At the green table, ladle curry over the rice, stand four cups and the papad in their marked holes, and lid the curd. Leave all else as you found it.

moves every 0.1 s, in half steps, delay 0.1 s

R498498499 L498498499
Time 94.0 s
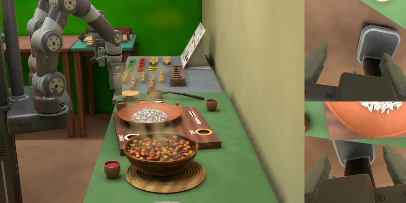C518 R458641718500600501529501404094e416541681 L433629804501600500529500404094e385538766

R498496499 L498496499
R499490497e500492500 L499490497e500490500
R499480497e500480500 L501480498e500480500
R500472500e502470501 L501470498e502472501
R500464500e502464501 L498464499e500464500
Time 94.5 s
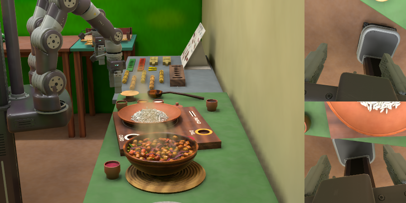C518 R458638717500600501529501404094e416539680 L433626804501600500529500404094e385536766

R499456497e498458499 L498456499e498458499
R499448497e497454497 L498448499e496456498
R498448499e497456497 L499446497e497454497
R498452499e498456499 L499450497e498454499
R498452499e498454499 L499452497e500452500
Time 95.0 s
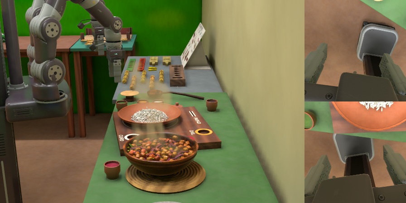C518 R458625718500600501529501404094e416528680 L433613804501600500529500404094e384526766

R499454497e500454500 L498454499e500454500
R499456497e500454500 L498456499e500456500
R499454497e500456500 L498454499e500456500
R498454499e500456500 L499454497e500454500
R498452499e500454500 L499452497e500454500
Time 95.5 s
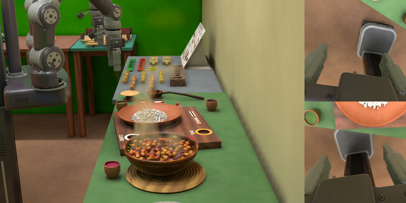C518 R458613718500600501529501404094e415516680 L433601804501600500529500404094e384513766

R498454499e500454500 L498452499e500454500
R499452497e500454500 L498452499e500454500
R499454497e500454500 L499454497e500456500
R499452497e500454500 L501452498e500454500
R498454499e502454501 L500452500e500454500
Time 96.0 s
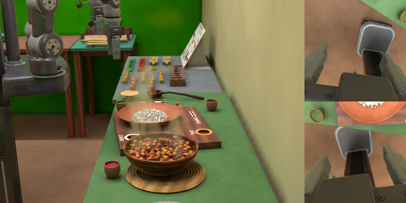C518 R458601717500600501529501404094e415504680 L433589804501600500529500404094e384501766

R500454500e502454501 L498454499e500456500
R498458499e502456501 L499456497e500458500
R499456497e500456500 L499454497e500456500
R499452497e500454500 L499452497e500454500
R501450498e500454500 L498452499e500454500
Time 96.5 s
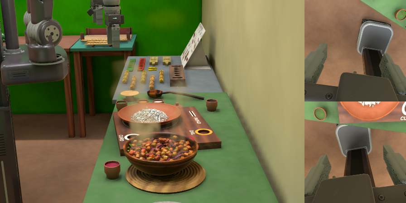C518 R458589718500600501529501404094e416492680 L433577804501600500529500404094e384489766

R498454499e500456500 L498454499e500456500
R498454499e500456500 L498454499e500456500
R498458499e500456500 L499456497e500458500
R499460497e502458501 L499460497e500460500
R499470497e505462504 L499468497e504462502
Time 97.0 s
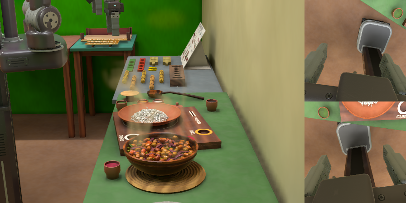C518 R458577718500600501529501404094e416480680 L433565804501600500529500404094e384477766

R499478497e505472504 L498478499e503472503
R498488499e502484501 L498488499e502484501
hold
hold
hold
B503501498
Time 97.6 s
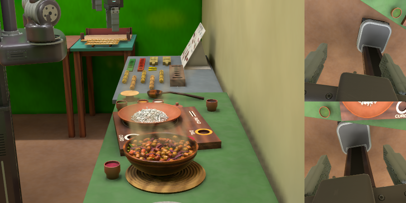C518 R458574718500600501529501404094e416474681 L433562805501600500529500404094e385471766

B512503490
B525505480
B537507470
B548509462
R512502503 B556511456
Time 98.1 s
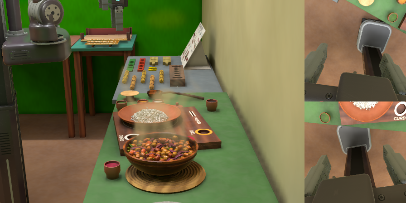C518 R465573717501600501524501403094e423474683 L444561805502600501524500403094e396471770

B560512452
B562512450
B560511451
B555510455
B547509462
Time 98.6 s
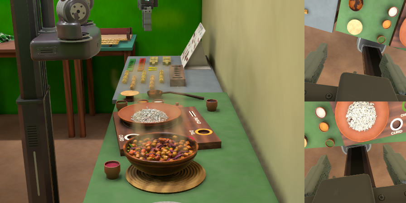C518 R496574715500600500506500400094e447474688 L491562805501600500507500400094e436471778

L493496495 B537507471
B525505480
B511503490
hold
hold
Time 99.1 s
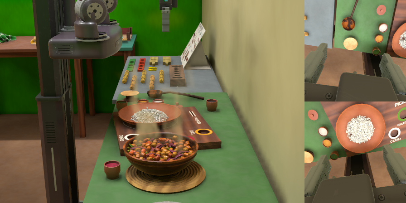C518 R513574710500600501497501400094e460474688 L517562800500600500497500400094e457471779

hold
hold
hold
hold
hold
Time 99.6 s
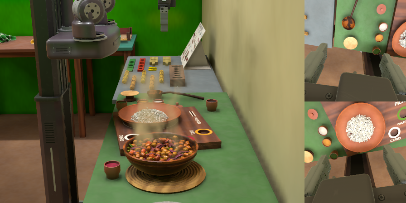C518 R512574710500600501497501400094e460474688 L515562800501600500497500400094e458471780

hold
hold
hold
R503506456501492498500 L497544501498496504460
R507512412502482494500 L497590503498492506460
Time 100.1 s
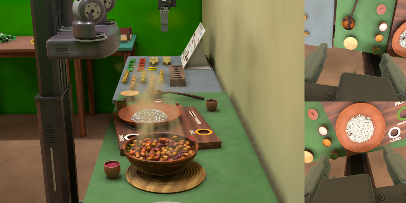C518 R512573710500600501497501400094e460474688 L515562800501600500497500400094e458471780

R511514394503478493500 L495608502498490506460
R509514392502478494500 L495606502498490506484
R505514392502478494500 L494606504498490506500
R500512392501478492500 L494608504498492506500
R493512396501478492500 L492606503500494506500
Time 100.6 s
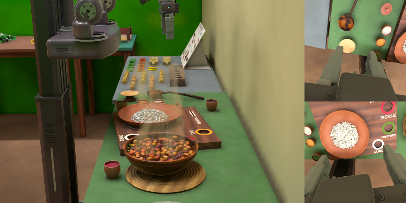C518 R515577684505600505515504401094e459474680 L515588802495600497505497400042e475479787

R481514397500476494500 L491606505499496508500
R473514396500476494500 L491604505500500511500
R470514397500478494500 L491602505501506513500
R465514400500478494500 L491598505504514517500
R460514402500478494500 L491598507504520521500
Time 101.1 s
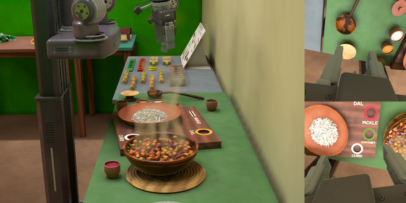C518 R511581657510599509535505407094e459475671 L513617803485599496507497400042e494497794

R450514406500478494500 L490596509505524524500
R440514413500478494500 L490592509505528524500
R430514418500476494500 L490594509505530524500
R426514421500476494500 L490586509504526521500
R425514424500478494500 L493554506504516512500
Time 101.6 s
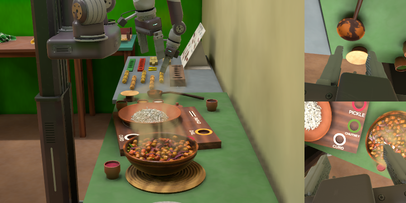C518 R497585633514598514554504416094e457477660 L511642805463593505485499401042e511523795

R422514427500478494500 L497518503503508503500
R416514431500478494500
R412514434502478494500
R411514438502478496500
R416512447500480496500 L500500500
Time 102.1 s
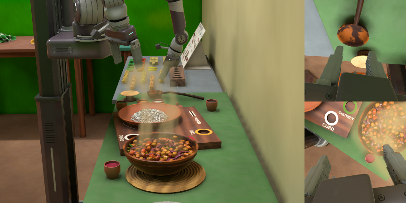C518 R477589614518596520570502429094e451481646 L510649806459590509478500403042e513531794

R444508467499486497500
R477502488
hold
hold
hold
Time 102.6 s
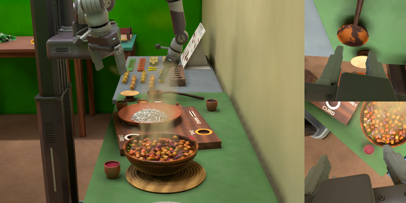C518 R465591606518596522577500436094e446484640 L510649805459591510478500403042e514532794

hold
R496498500 L497498501
R496496500
L497498501
L497498501
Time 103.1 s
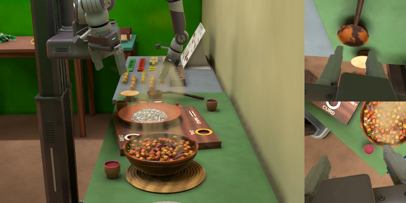C518 R465591606517596521577500436094e446484640 L510649806459591510478500403042e513531794

hold
hold
L518516499
L539532494
L546540493
L547540491
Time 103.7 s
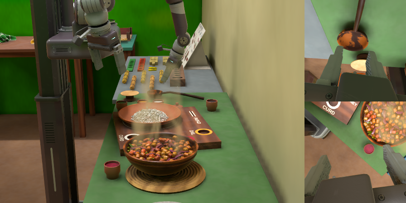C518 R465591606517596521577500436094e446484640 L514653805459590510478500403042e515536793

L547540491
L546540493
L543540494
L537540493
L523538496
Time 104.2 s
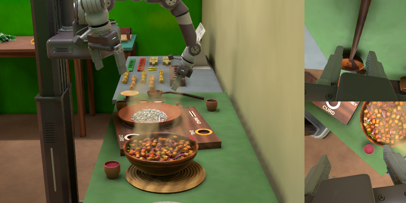C518 R465591606517596521577500436094e446484640 L527663803458590510478500403042e518551790

L509536499
L502526501
L497514501
hold
hold
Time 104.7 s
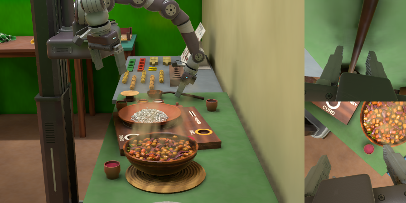C518 R465591606517596521577500436094e446484640 L530671802458590510478500403042e518561789

hold
L499498502500502500460
L499498502500502500460
L498500499500500500472
L498500499
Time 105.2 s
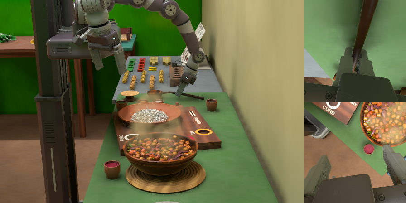C518 R465591606517596521577500436094e446484640 L530672802459590510477500403010e518561789

hold
hold
L497474501
L497444501
L499416502
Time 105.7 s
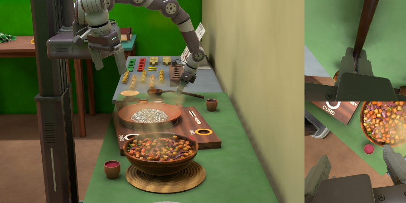C518 R465591606517596521577500436094e446484640 L530668802459591510477500403010e518559789

L497398501
L497390501
L497394501
L497432501
hold
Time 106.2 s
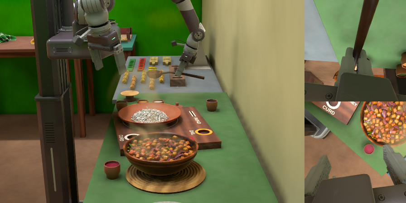C518 R465591606517596521577500436094e446484640 L530643802460591510477501403010e517535789

L497496501
hold
hold
B498495500
B496486500
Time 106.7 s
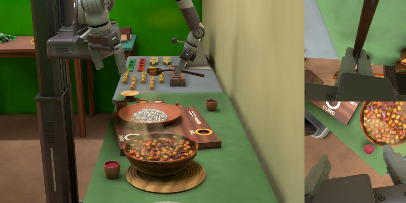C518 R465591606517596521577500436094e446484640 L530642802458590510477500403010e517532789

B492476500
B489467500
B486458500
B483451501
B481445501
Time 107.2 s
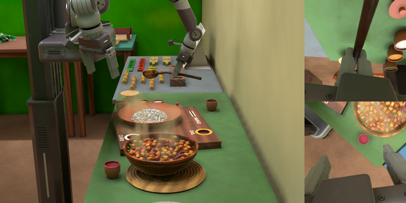C518 R459590590517596521577500436094e441484626 L524642786459590510477500403010e512532775

B480441500
B479437500
B478434500
B478434501
B478436501
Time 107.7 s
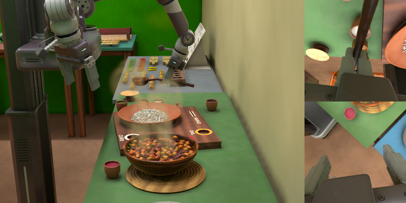C518 R447591557517596521577500437094e429484595 L512642754458590510477500403010e500532744

B479438500
B481443500
B483449500
B484455500
B487463500
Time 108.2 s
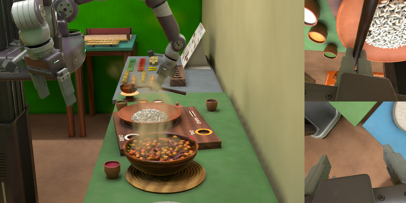C518 R436591527517596521577500437094e418484564 L501642723459590510477500403010e488532713

B491472501
B494481500
hold
hold
hold
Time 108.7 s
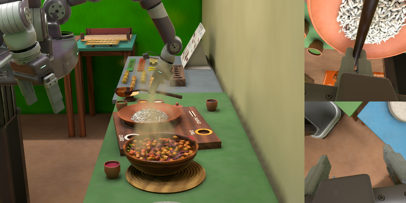C518 R432591516517596522577500437094e413484551 L496642713459590510477500403010e483532700

hold
hold
hold
hold
hold
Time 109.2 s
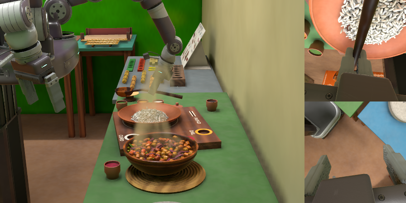C518 R432591516517596521577500437094e413484551 L497642713459590510477500403010e483532700

hold
hold
hold
L501492455497514497500
L502488410495526491500
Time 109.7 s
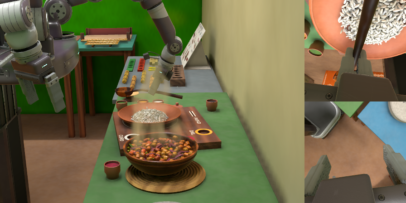C518 R432591517517596521577500437094e413484551 L497642713459591510477500403010e483532700

L501484390493532491500
L500484388490532492500
L499486392490532492500
L495486395491530490500
L495486396491532490500
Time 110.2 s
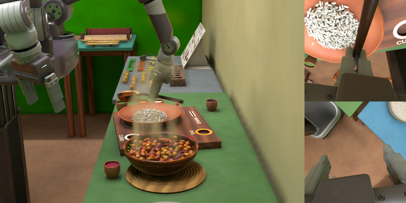C518 R432591516517596521577500437094e413484551 L498638684470594515449498414010e482524680

L493484396490532492500
L490486397490532492500
L489486400490532492500
L489486400491532490500
L488486402491532490500
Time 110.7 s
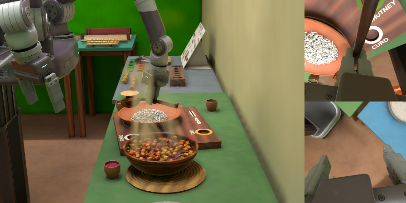C518 R432591516517596521577500437094e413484551 L496635656483597516426498433010e475518661

L485486403490532492500
L483486404488532493500
L483484403487534495500
L483484403486536497500
L482484402486536498500
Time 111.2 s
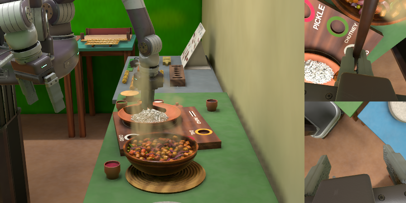C518 R432591516517596521577500437094e413484551 L493631630494599510409499459010e466515646

L481484404485536500500
L482484406485536500500
L481484408483538500500
L480484412484538498500
L479482414486538498500
